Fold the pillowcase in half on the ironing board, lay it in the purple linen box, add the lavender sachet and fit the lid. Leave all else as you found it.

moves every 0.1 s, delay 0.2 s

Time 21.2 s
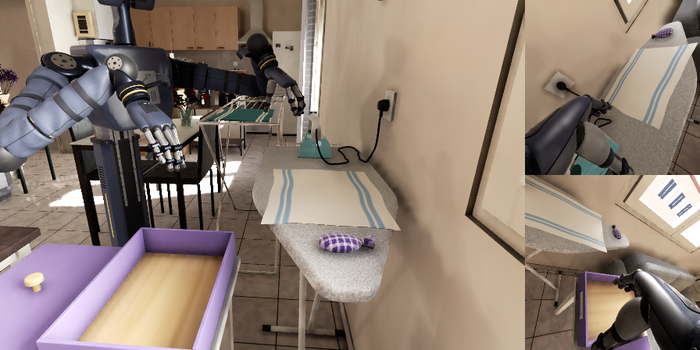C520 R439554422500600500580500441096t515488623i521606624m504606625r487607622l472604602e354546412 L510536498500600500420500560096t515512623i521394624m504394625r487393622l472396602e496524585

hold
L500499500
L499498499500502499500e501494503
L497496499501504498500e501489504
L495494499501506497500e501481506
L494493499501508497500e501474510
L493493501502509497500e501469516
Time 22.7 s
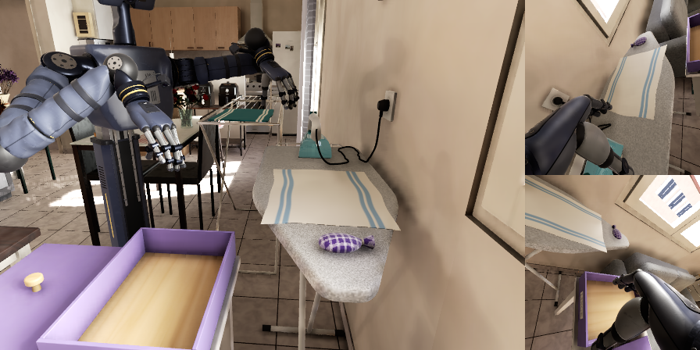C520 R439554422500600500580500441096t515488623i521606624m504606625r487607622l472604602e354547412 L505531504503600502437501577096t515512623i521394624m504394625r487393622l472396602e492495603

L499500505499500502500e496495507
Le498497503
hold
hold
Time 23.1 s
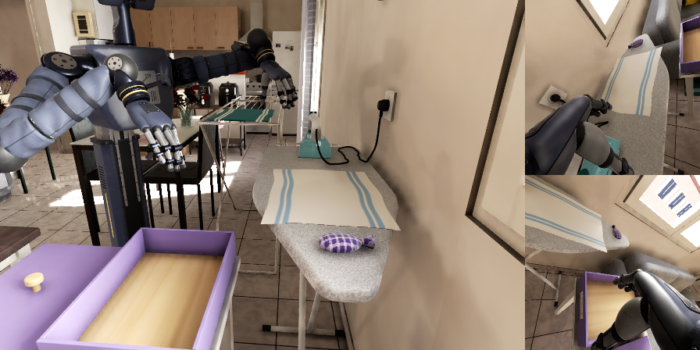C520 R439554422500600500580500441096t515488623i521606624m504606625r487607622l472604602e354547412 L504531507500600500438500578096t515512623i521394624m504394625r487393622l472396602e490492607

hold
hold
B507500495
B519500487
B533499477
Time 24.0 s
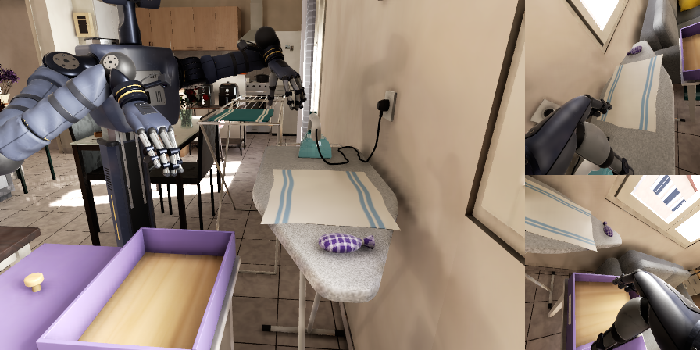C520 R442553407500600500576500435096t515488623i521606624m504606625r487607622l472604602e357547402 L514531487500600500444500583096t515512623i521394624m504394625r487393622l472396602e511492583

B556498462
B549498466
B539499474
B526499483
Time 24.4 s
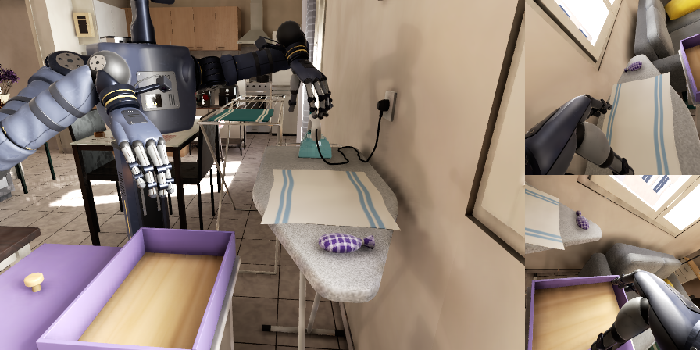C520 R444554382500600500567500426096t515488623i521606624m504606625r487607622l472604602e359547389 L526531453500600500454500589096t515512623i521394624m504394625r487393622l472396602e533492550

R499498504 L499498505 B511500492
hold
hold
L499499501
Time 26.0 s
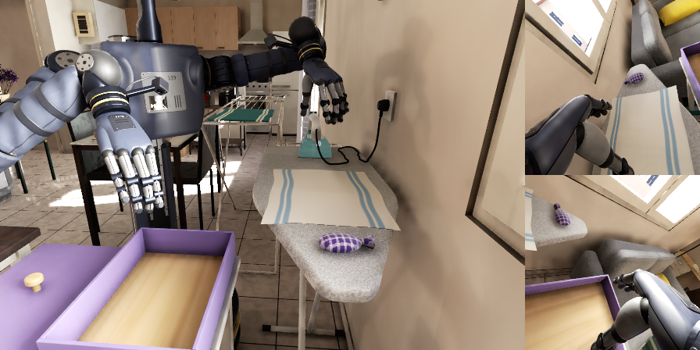C520 R444554374500600500564500423096t515488623i521606624m504606625r487607622l472604602e360547385 L529531441500600500458500591093t515512623i519394624m504414623r487406623l472399604e539492541

Lm501510472r502517459l502528455
Lm500501489l501504471
Lm500500497r500500494l500499492
Lr500500497l501500496
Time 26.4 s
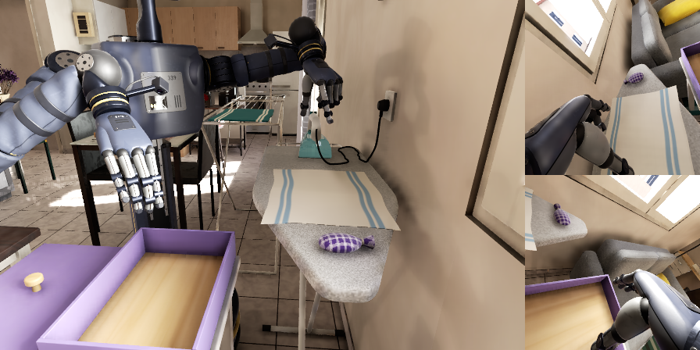C520 R444554374500600500564500423096t515488623i521606624m504606625r487607622l472604602e360547385 L529531441500600500458500591072t515512623i515395624m506456576r490460570l478462566e539492541

Ri499500500m500495500r500499500 Ll501500498
Ri497500500m500471496r500482501l500495503
Ri495500500m501447477r501452490l503467506 Ll500500499
Rm502448460r502438461l507440489
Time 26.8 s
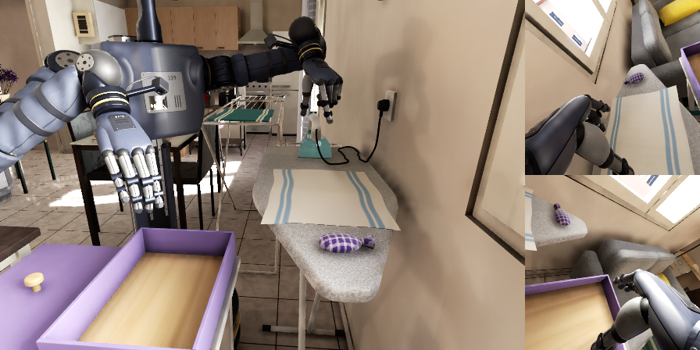C520 R444554374500600500564500423096t515488623i520606624m504596625r487601622l472603603e360547385 L529531441500600500458500591072t515512623i515396624m506456574r490460566l479461560e539492541

Ri497500500m502470456r502458450l507444460
Rr501484463l502472455
Rm500499489r501498481l501495473
Rm500499497l501500492
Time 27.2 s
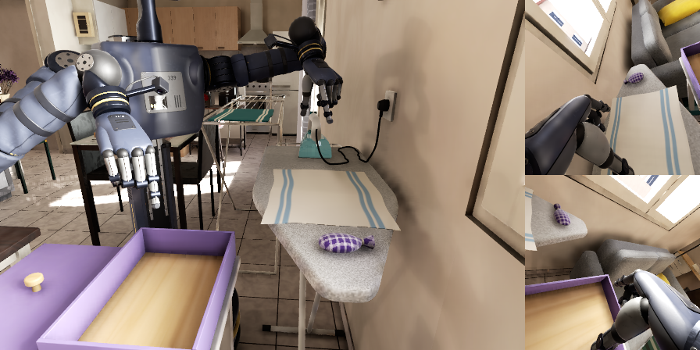C520 R444554374500600500564500423072t515488623i515605624m506544578r490541574l479538571e360547385 L529531441500600500458500591072t515512623i515396624m506456574r490460566l479461560e539492541

R501500501r500500495l501500498 L500500500
R507501508500503499500r500500498l501500498 L504504499500502500500
R516502517501506498500 L509508498500504500500
R525503526501509497500l500500498e529505499 L514512498500506500500
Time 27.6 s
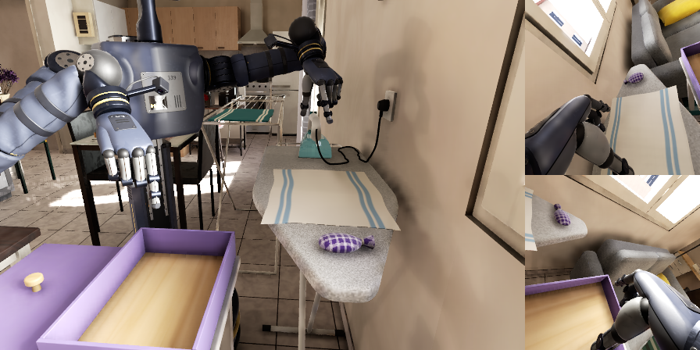C520 R445554375501600500562500422072t515488623i515605624m506543575r490540567l479538562e361547385 L529531441500600500459500591072t515512623i515396624m506456574r490460566l479461560e539493541

R530504533501511496500e533495496 L517515498500507500500
R532504536501512495500e536488494 L518516497500508500500
R533504536502512495500l500501499e540484495 L518516497500509500500
R533504536502512495500e543482497 L518516496500509500500
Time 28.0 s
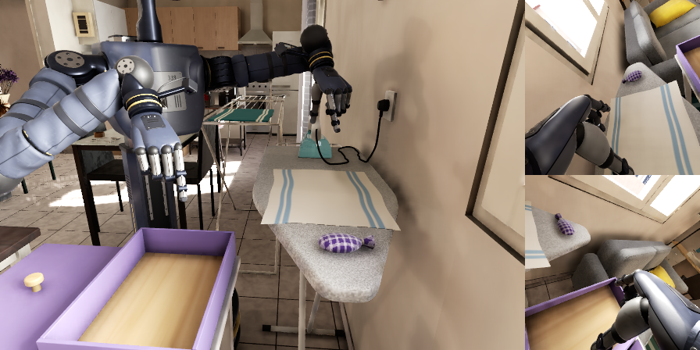C520 R458555389507600501549497413072t515488623i515605624m506543575r490540566l479538560e376546384 L536537440500600501469500595072t515512623i515396624m506456574r490460566l479461560e539496542

R533504536502512495500e545480500 L519516496500508500500
R534504537502513495500e548479504 L519517497500508500500
R534504537502513495500e550478509 L518516497499508500500
R533504537502512495500e549478513 L517516496499508500500
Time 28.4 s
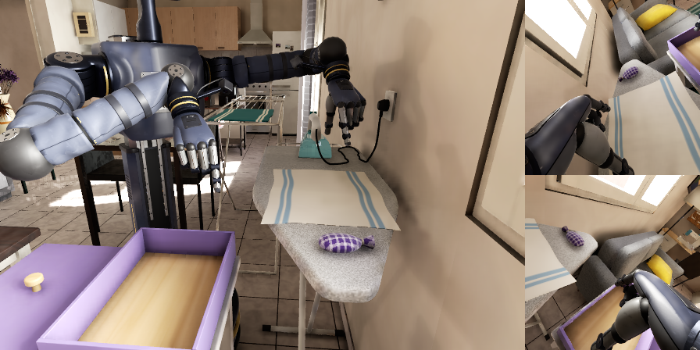C520 R473557404514599501532497405072t515488623i515605624m506543575r490540566l479539560e396538384 L544545438500600501482499598072t515512623i515396624m506456574r490460566l479461560e540500541

R532505537502512495500e547477516 L518516496500508500500
R533504536502513495500e547474520 L518516496500509500500
R533504536502513495500e546478526 L518516496500509500500
R533504537502512495500e544481531 L517516497500508500500
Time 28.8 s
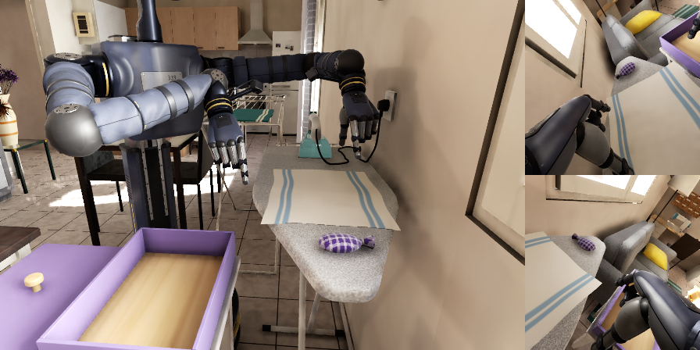C520 R488559420522598500513497401072t515488623i515605624m506543575r490540566l479539560e417527391 L552552436500600501495499600072t515512623i515396624m506456574r490460566l479461560e541503538

R533505537502512495500e541479534 L515516498500508499500
R530509533502511495500e535479533 L514518498500508499500
R527513526501510496500e527490531 L513521497500507500500
R521520516501506498500e517506524 L509527498
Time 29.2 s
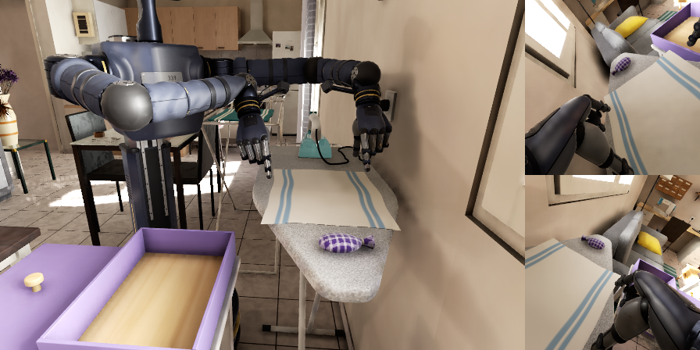C520 R503562436529596498495499400072t515488623i515605624m506543575r490540566l479539560e435518405 L559559435500600501507499600072t515512623i515396624m506456574r490460566l479461560e541507534

R516526508e508518516 L506531498
R510526502 L503530499
R507521500 L500523500
R503512499500500499500 L499513501
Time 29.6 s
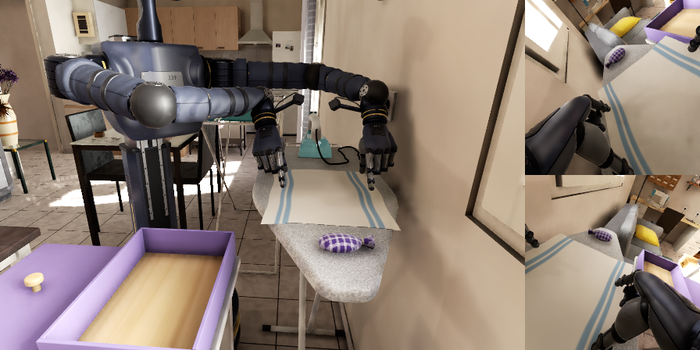C520 R511572440530595497489500401072t515488623i515605624m506543575r490540566l479539560e440523413 L563572434500600501510499599072t515512623i515396624m506456574r490460566l479461560e541512531

R501505500
hold
hold
L500500500
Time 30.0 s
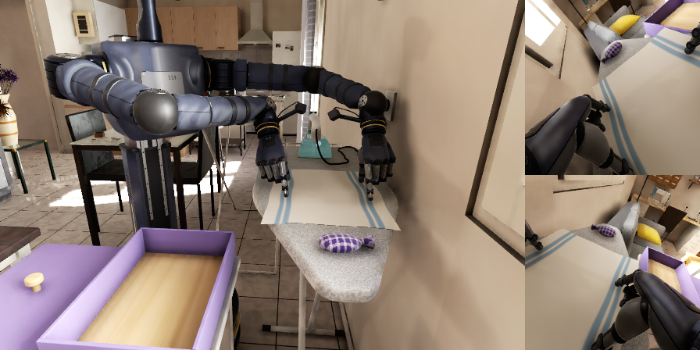C520 R512576440531595497489500401072t515488623i515605624m506543575r490540566l479539560e440525414 L562575434500600501510499599072t515512623i515396624m506456574r490460566l479461560e541514531

R499500499 L500501499
R498501498 L499503498500501500500
R499502498
R500502499 L499502499
R501502500 L499503500
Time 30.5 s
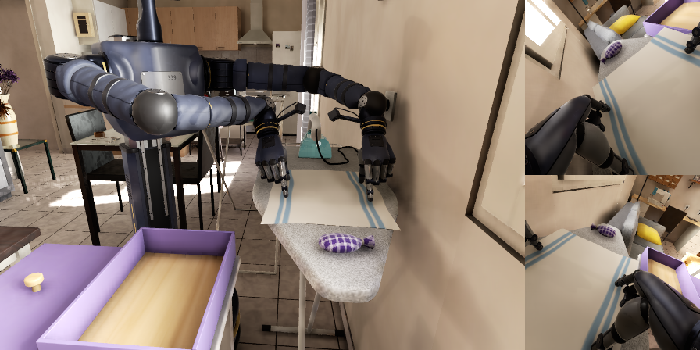C520 R511576439531595497489500401072t515488623i515605624m506543575r490540566l479539560e440526413 L562576434500600501511499599072t515512623i515396624m506456574r490460566l479461560e541514530

R501502500 L499503501
R500502500 L500503500
R500502500 L500504500
R500502500 L500505500i500498499
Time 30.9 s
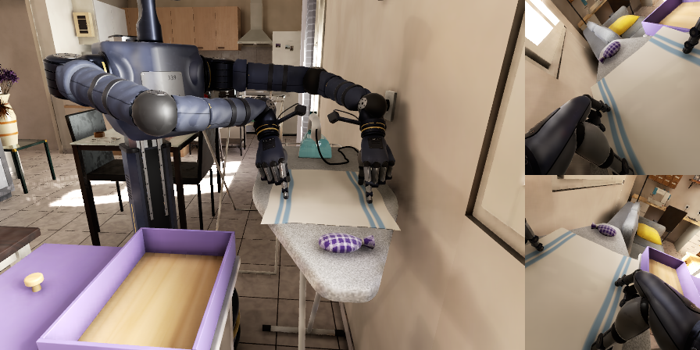C520 R512577439531595497489500401072t515488623i515605624m506543575r490540566l479539560e440526413 L562577434500600501511499599072t515512623i515395624m506456574r490460566l479461560e541515530

R501503500 L500505500
hold
Li500497499
hold
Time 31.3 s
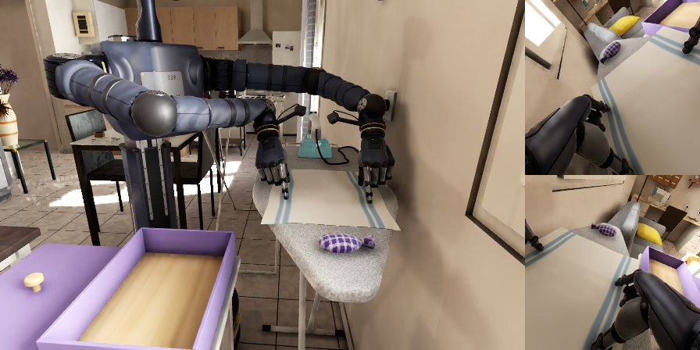C520 R512577439531595497489500401072t515488623i515606624m506543575r490540566l479539560e440526414 L562577434500600500511500599072t515513623i515396624m506456574r490460566l479461560e541515530

Li500496499
Rt499503501i499492502 Lt500497501i500502501
Rt500504501i500490502 Lt500495501i500504501
R501504500 L500505500i500509501
Ri500491501 Lt500496501
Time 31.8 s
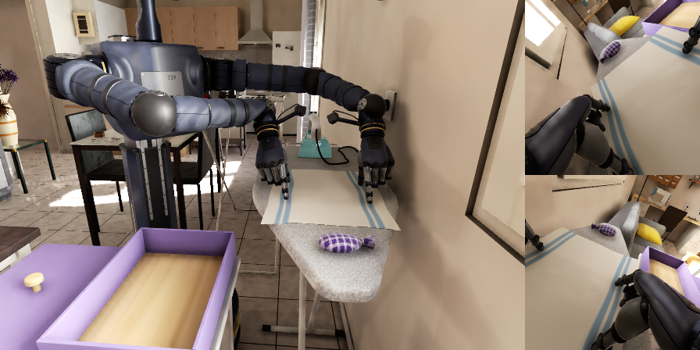C520 R512577439531595497489500401071t515488623i515604624m506543575r490540566l479539560e440526413 L562577434500600500511500599072t515512623i515395624m506456574r490460566l479461560e541515530

R501505500t500509501i500496501 Lt500491501i500511501
Li501509502
Rt499510501 L501506501t501491501i501505502
Rt499510501 Lt501491501
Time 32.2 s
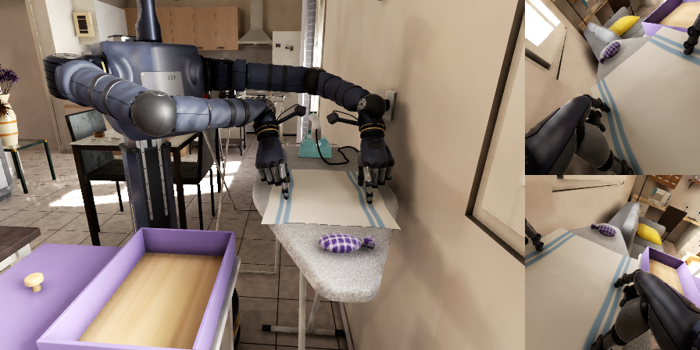C520 R512577439531595496489500401069t516489623i516602624m506543575r490540566l479539560e440526414 L562577434500600500511500599067t514509623i514400624m506456574r490460566l479461560e541515530

Rt499516502i500482503m500500499r500501499l500500499 Lt500496501i500506502
Rt500530501i501467502m500500497r500500497l500500497 Lt501485502i501519502m500500498r500499499l500500499
R502506498t501543498i502454498l501500497 Lt501470501i502534501m500500497r500500497l501500497
R502507500t500538495i502459495m500500497r500500497 Lt502458497i503545497m500500497
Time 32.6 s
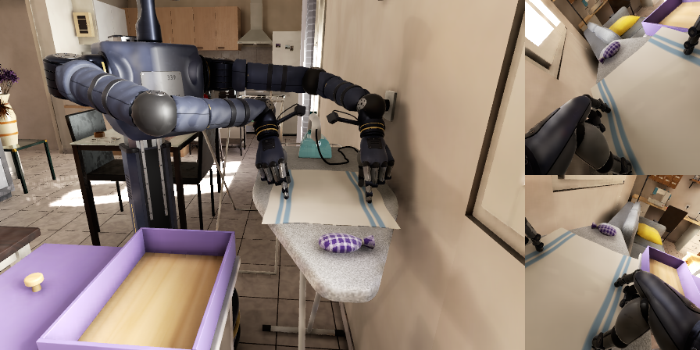C520 R512577439531595497489500401058t517498624i516599625m506543574r490540565l478539559e440526414 L562577434500600500511500599062t515505624i515400625m506456574r490460566l479461560e541515530

Rt501534488i503459487m500500497r500500497l501501498 Lt502463495i503538494m500500497r500500497l501499497
R502507504t502529487i504462484m500500497r500500497l501500498 L502509502t504461486i505540485m500500497r500500497l501500497
Rt502521491i503477490m500500497r500500497l500500498 Lt503472488i505530486m500500497r500500497l500500498
Rm500500497r500500497l500500498 Lt502479491i503519492m500500497r500500497l500500498
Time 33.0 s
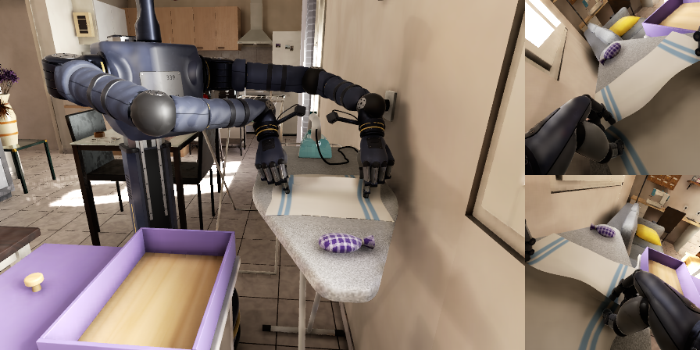C520 R512578439531595496489499401000t517540620i517556621m506543568r490540562l479540556e440526414 L562577433500600500511500599001t516464622i517441622m506456570r490460562l479460556e541515530

Rt502521490i503478489m500500497l500500498 Lt502479491m500500497r500499497l500500498
Rt502523489i503476488m500501498r500501498l500501498 Lt503477489i504521490m500500497l500499498
Ri503476488r500501498l500501498 Lt503475488i504522489m500500497r500499498l500499498
Rt502523489i503475487m500501499 Lt503474488i505523488m500500497
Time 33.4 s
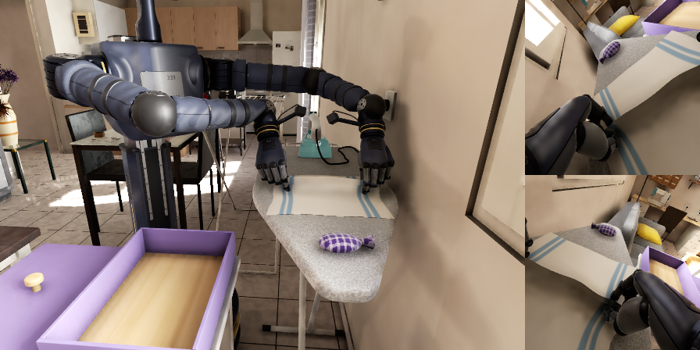C520 R512577439531595496489500401000t517540621i518556622m506544564r490540559l479540553e440526414 L562577434500600501511499599000t516462621i517447621m506456566r490460559l479461553e541515530

Rt502524489i504474487r500501499l500501499 Lt503474488i505524488m500499498r499499499l500499499
Ri504473486 Lt503473487i505525487l500499499
Rt503525488r499502499 Lt503472487r500499499
Ri505472486 Li505525487r500499499
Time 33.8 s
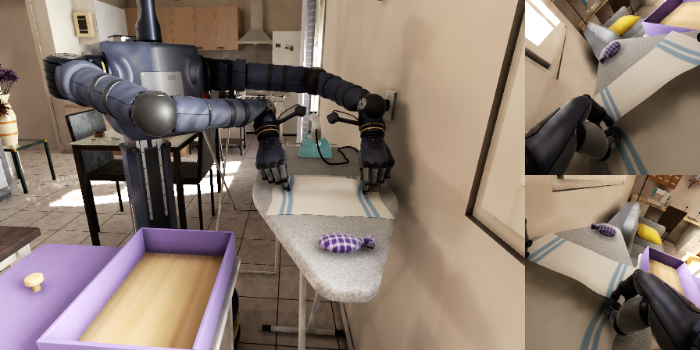C520 R512577439531595496489500401000t517541621i517556623m506545562r490542556l478542551e440526414 L562577434500600500511500599000t516462622i517447622m506455563r490458556l478459551e541515530

Lr500498499
Rt503526487i505472485 Lt503471486i505526486
R501500501i505471485 L501501501501500500500
R501486503503499500500 L502488503503500500500i505527485
R501470504505500500500t503528486 L502471504505500499500t503470485
R499457505506500500500t502524489i504475487r500501499e501469493 L500456505506500499500
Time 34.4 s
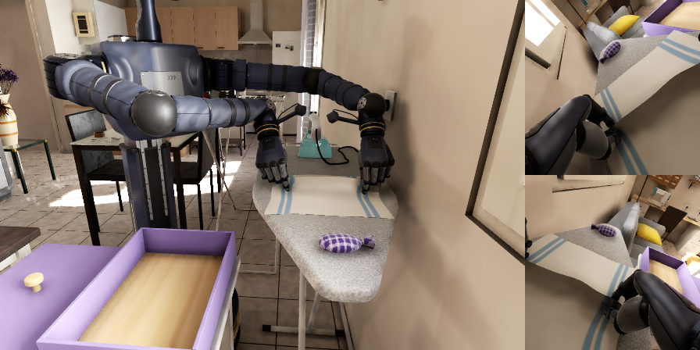C520 R512575440531595498490502401000t516540622i517555624m506545562r490543556l478542551e440525413 L562575434500600503511497599000t516462623i517447623m506455563r490457556l478459551e541514530

R498452507507500499500t501517494i503482493m500500499l500501499e502453493 L499450507507500499500t503469485i505527485e501476496
R500450509508500499500t501513496i502486495e500448495 L500449509509500499500e499474494
R501451512510500499500i502487495e497448499 L502451511510500499500t504468484i506528484e499474493
R501453516512500499500i502486494m500500501e495449502 L503453515511500499500e498476494
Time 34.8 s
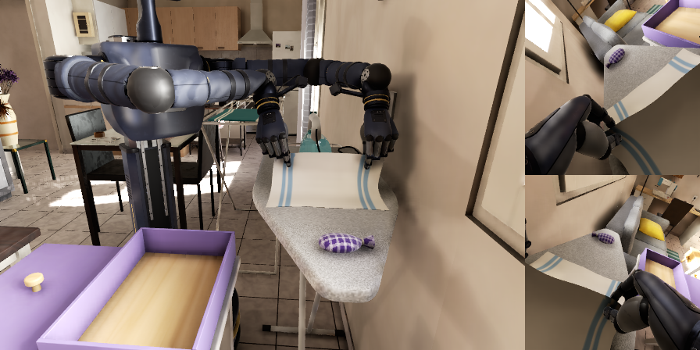C520 R512555443532594508490512401000t516539623i517555625m506545562r490543555l478542550e440508411 L563555438502599513511487599000t516463623i517448623m506455563r490457556l478459551e541504529

R502462522512500499500t501517494i503483493l501499501e496454507 L503462522512500499500t504467484i506528484
R502484532511500499500t501518493i503482492e503478512 L502484532512500499500
R502505527508500500500t500514495i501485494e504494509 L502505527509500500500i506529483
R501517499502499500500e498502496 L501518499502500500500t504466483
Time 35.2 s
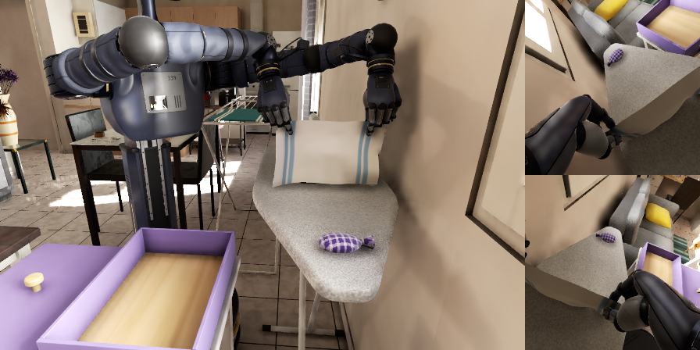C520 R513540453534591524490529405000t518540623i523555625m506545562r490543555l478542551e440491414 L564540448504596529510471595000t516463623i517448624m506455563r490457556l478459551e540496530

R498520469497499500500t501516493i498483492e490507482 L499522470497500500500
R495519454495500501500t504520491i503478490e486509477 L495519454495500501500
R493518451494500501500t504524489i503475487e486514477 L494517452494500501500
R494519455493500501500e486518478 L495518456493500500500
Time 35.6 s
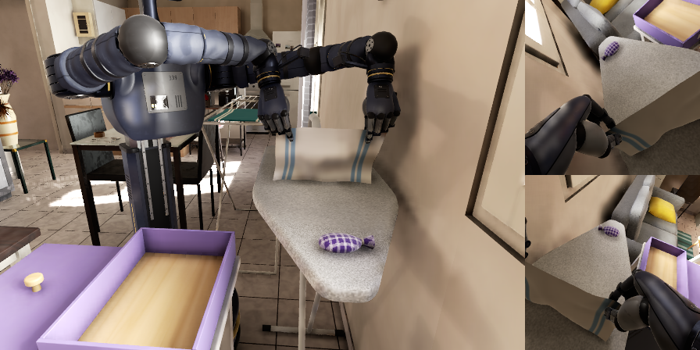C520 R513548445533592522490527404000t516540623i520555625m506545563r490543555l478542551e437493409 L563548440503596528510472596000t516462624i517448624m506455563r490457556l478459551e541499523

R496521459492500501500t503517493i502482492e487524480 L497521459492500500500
R496524461492500501500t504521491i504479490e489527483 L497524462492500500500
R496528463492500501500t503524489i501475487e491525487 L497527464492500501500i506530482
R496529467491500500500t503527487i497474486e492523490 L496528467491500501500
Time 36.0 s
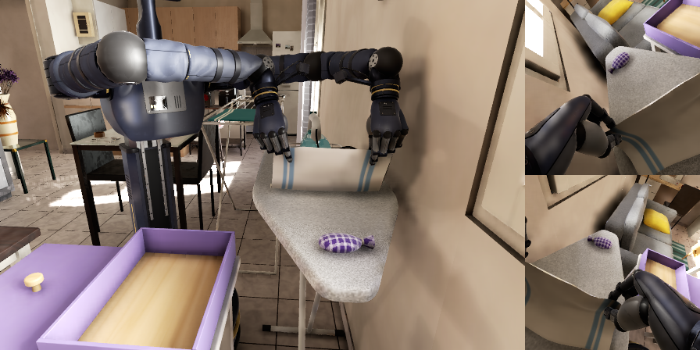C520 R510557426532594513490517402000t515541623i524553625m506545563r490543555l478542551e431503400 L561557421502598518511482598000t516462624i517448624m506455563r490457556l478459551e539504510

R496529472492500500500t507529485i503470482 L497528472491500500500
R497528476493500501500t508531484i505468481 L499527477493500500500
R498525480494500501500 L499525481494500500500
R498523483495500500500 L499522483495500500500
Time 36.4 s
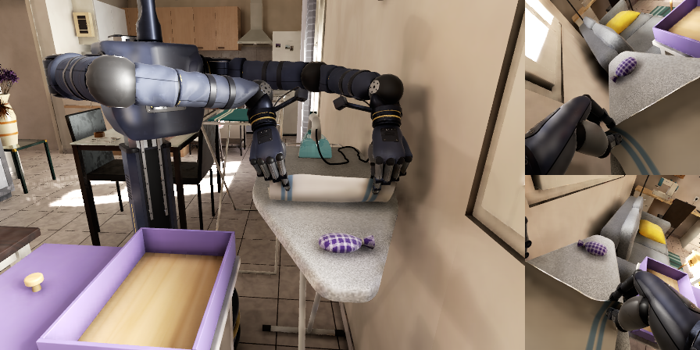C520 R509569413531595502490505401000t511541623i517554625m506545563r490543555l478542551e428511397 L559569408500600507511493599000t516463624i517448624m506455563r490457556l478459551e537512501

R497518487496500500500 L500516487496500500500
R498509493i506467481 L500508494
hold
hold
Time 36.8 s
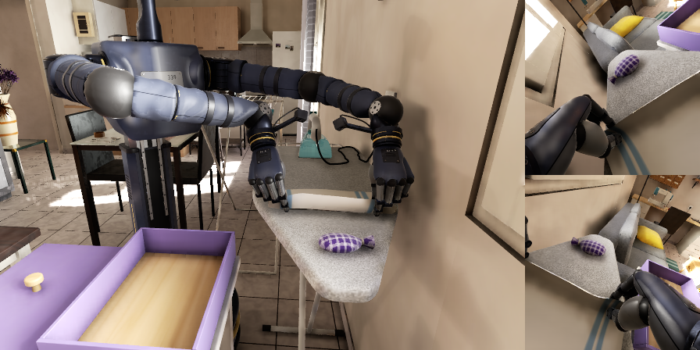C520 R509576408531595497490500400000t511541623i517554625m506545563r490543555l478542551e427514396 L559576402500600501511499599000t516463624i517448624m506455563r490457556l478459551e535518497

Rt508532483 L501501500
R500500499i506467480
hold
hold
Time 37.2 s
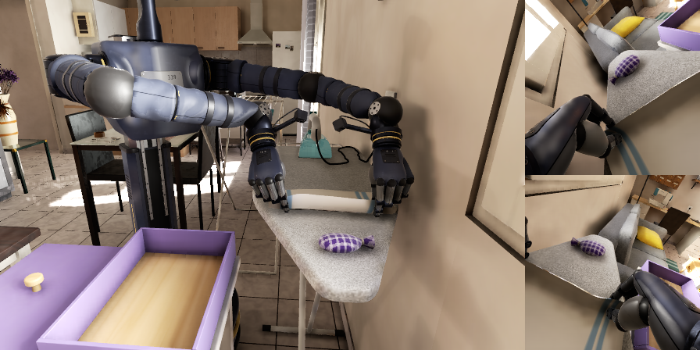C520 R509576407531595497490500401000t511541623i517554625m506545563r490543555l478542551e427514396 L559576402500600501511499599000t516463624i517448624m506455563r490457556l478459551e535518497

hold
R499501500500500503500t508531484i506468481r500500501 Lt504467483i506529483
R500501500501500507500t507520491i504479489m500500502r500498502l500499501 L501500500500500501500t502478490i503518490m500500502r500502502l500501501
R500501500501500509500t505499499i500500498m500499507r500499503l501498505 L502500500500499502500t500498498i500498499m500501506r500504504l501502505
R500501500500500509500t505485501i499513500m500497508r500498505l500499505e508503508 L502500500500499502500t499511500i498485501m500501506r500501506l501503506
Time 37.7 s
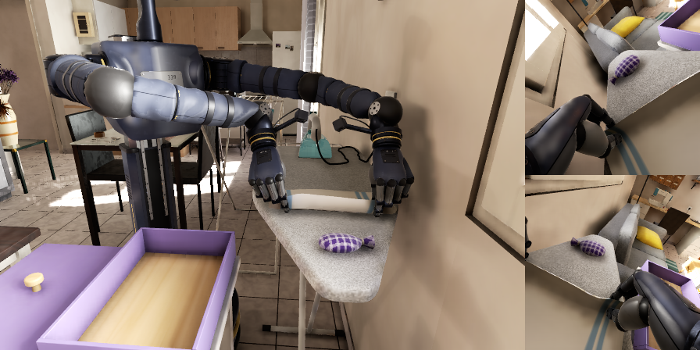C520 R509576407528596497490500401000t511541623i517554625m506545563r490543556l478542551e429514397 L559576402500600501511499599000t516463624i517448624m506455563r490457556l478459551e535518497

R501500500500500509500t505483502i499515501m500499508r500499505l500499504 L501500500500500502500t498514501i497483502m500501508r500501505l501501506
R501499501501500508500m500500506e507506508 L499499500500500502500l500500504
R501500501501500508500t500492501i499505500m500501505r500500502l500500502 L500499501500500502500t500505501i499495501m500501504r500500502
R501500500501500508500t500498500i499500500r500500502e508506509 L501499501500500502500i499500500m500500502r500500502
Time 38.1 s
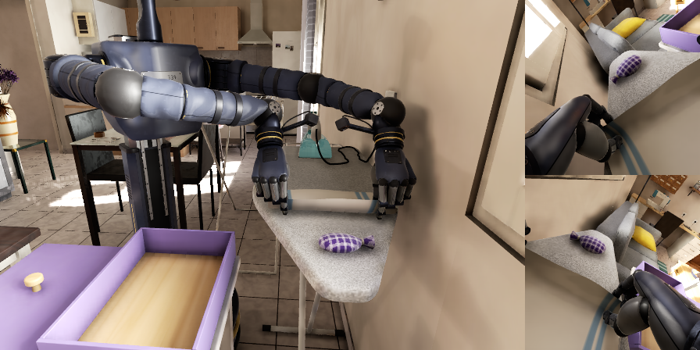C520 R508576407515599498490500401012t515528624i516567625m506543572r490541562l478540556e432515401 L559576402497600501511500599013t515473624i515433625m506456572r490459562l479461558e534519497

R502500500501500508500t499499500i500499500m499501502r500500502l501500502 L500500500500500502500i500501500r500500502
R502500500500500508500t499500500i500499500r500500502e508506511 Lr500500502
R501500500500500505500t499501500r500500502 L500499500500500501500
Rm500500499l500499501
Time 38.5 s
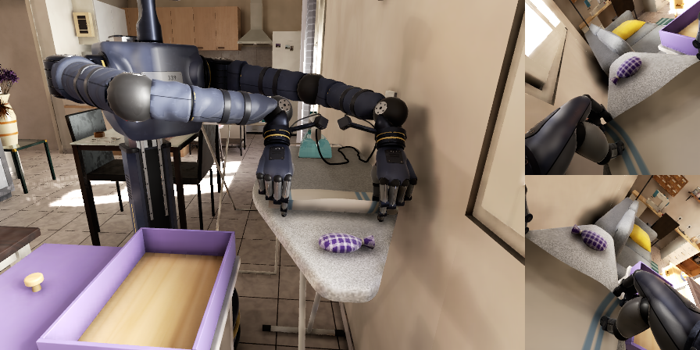C520 R509576407503600500490500401018t515524624i515569626m506544576r490541564l478540558e435518405 L559576402494600501510500599017t515475625i515431626m506457574r490460565l478461559e534519496

R499500500
hold
hold
L500500500
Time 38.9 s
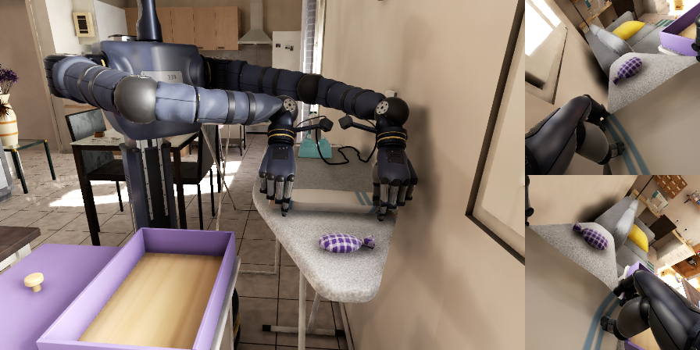C520 R509576407500600500490500401017t515525624i515569625m506544575r490541566l478539560e436518405 L559576402493600501510500599017t515475625i515431626m506456574r490460566l478461559e534519496

Rt500501500
hold
Rt500502500i500497500 Lt500497500i500504500
Rt500505500i500495500 Lt500494500i500507500
Ri500495500 Li500507500
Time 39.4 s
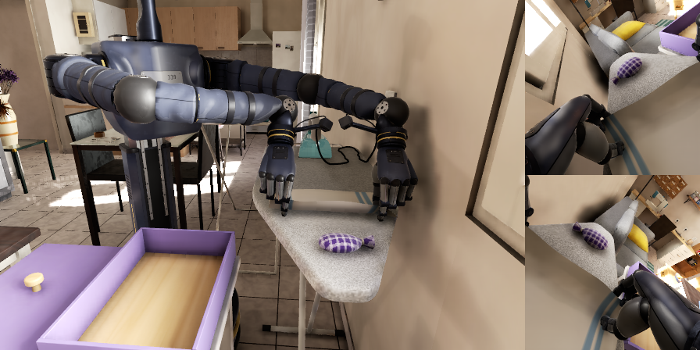C520 R509576407500600500490500401016t515525624i515568625m506544575r490541566l478539560e436518405 L559576402493600501510500599016t515475625i515432626m506456574r490460566l478461559e534519496

Rt500505500i500495500 Lt500495500i501507500
Rt499505500i500495500 Lt500495500i501507500
Rt499505500i500495500 Lt500495500i501507500
Rt500506500i501494500 Lt500495500i501507500
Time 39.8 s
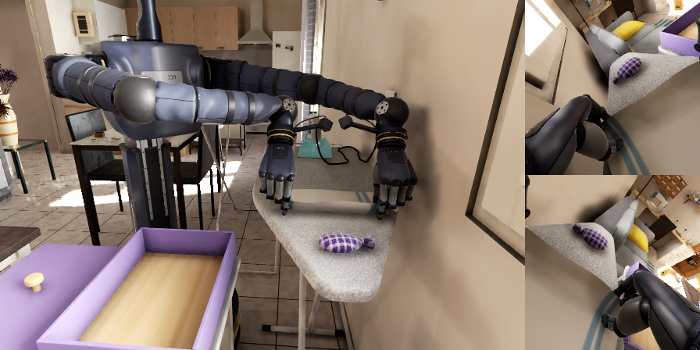C520 R509576407500600500490500401009t515529625i516562626m506544575r490541566l478539560e436518405 L559576402493600501510500599005t515468625i516441626m506456574r490460566l478461559e534519496

Rt500506500i501494500 Lt500495500i501507499
Rt500507500i501494500 Lt500495500i501507498
Rt500508499i501493499 Lt500494500i501507498
Rt500508499i501492498 Lt500493499
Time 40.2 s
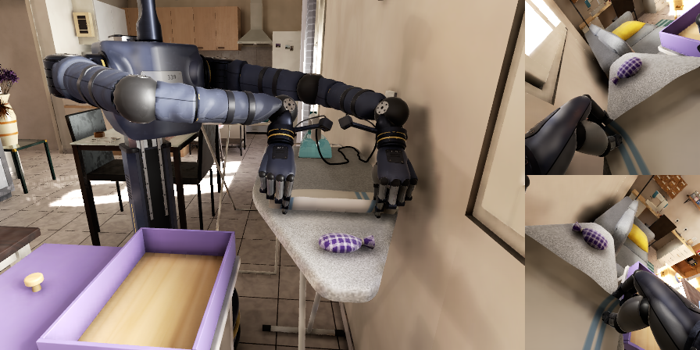C520 R508576407500600500490500401001t515534625i516557626m506544575r490541566l478539560e436518405 L559576402493600501510500599000t515464625i517447626m506456574r490460566l478461559e534519496

Rt500507499i501493498 Lt501487495i502513495m500500499
Rt500504499 Lt503473488i505527487m500500497r500500497l501499498
Rt501514495i502487495m500500499r500500499l501501499 Lt505462480i508538478
Rt503527488i505474488m500500497r500500497l501501498 Lt505461479i508538477m500500497r500500497l501500497
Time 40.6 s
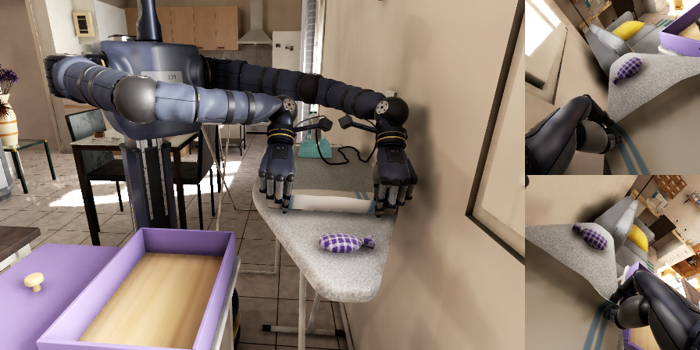C520 R508576407500600500490500401000t515538625i517554626m506544575r490541566l478539560e436518405 L559576402493600501510500599000t515463625i517447626m506456573r490460565l479461559e534519496

Rt505538480i508463479l501500497 Lm500500497r500500497l500500498
Rt505538480i508463478m500500497r500500497l501500497 Lm500500497l500500498
Rm500500497r500500497 Lm500500497r500500497l500500498
Rm500500497r500500497l500500498 Lm500500497l500499498
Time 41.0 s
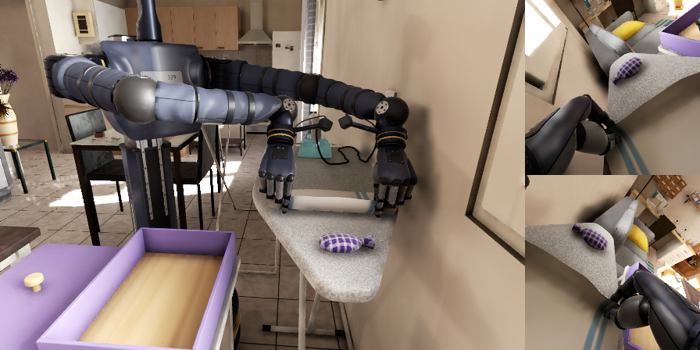C520 R508576407500600500490500401000t515538625i516553626m506544572r490541563l479539557e436518405 L559576402493600501510500599000t515462625i517448626m506456569r490460561l479460556e534519496

Rm500500497r500500497l500500498 Lm500500497r500499497l500499498
Ri508463478m500500497l500500498 Lm500500497l500499498
R500500500m501500497r500501497l500501498 L500500500m500500497r500499498l500499498
R500490501m501500497l500501498 L500489500m500499498l500499498
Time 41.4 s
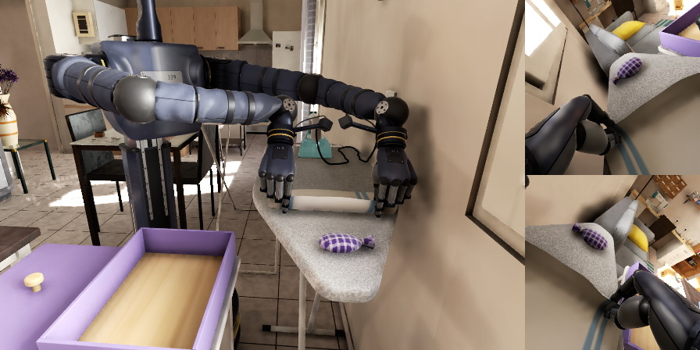C520 R508576407500600500490500401000t515538625i516553626m506544568r490540559l479539554e436518405 L559576402493600501510500599000t515462625i517448626m507456565r490459558l478459553e534519496

R500476501m500500497l500501498 L500475501m500499498r499499499
R500461502m500500497r499501498 L500461502
R500453503m500501498l500501499 L499453503r500499499
R499449502r500501499e501466501 L498449502r500499499e502474503
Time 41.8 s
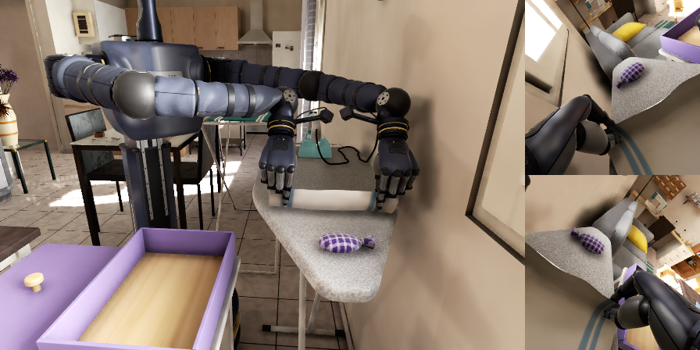C520 R509566408500600500490500401000t515538625i516553626m506544564r490541557l478541552e436513405 L560566402493600501510500599000t515462625i517448626m507455563r490458557l478458551e535514497

R499448501r500501499e499459501 L498449502e500472500
R496450494e493456499 L492450502
R492454487500498500500e487461494 L484454502500499500500
R489466483500493500500e482475487 L482467502501493500500
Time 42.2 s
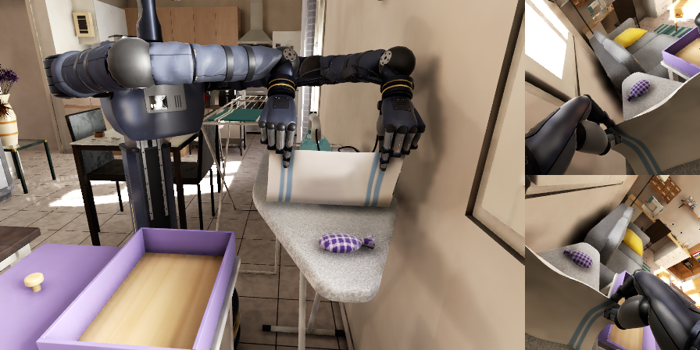C520 R508544407500600500490500401000t515538625i516553626m507545563r490543556l478541551e435497405 L558544403493600500510500599000t515462625i517448626m507455562r490457556l478458551e535503499

R490478482500486500500 L483479500501487500500
R490487480500483500500 L483488499500483501500
R489491478500482500500 L481492500500483501500
R487494475500482500500 L479493501500483500500
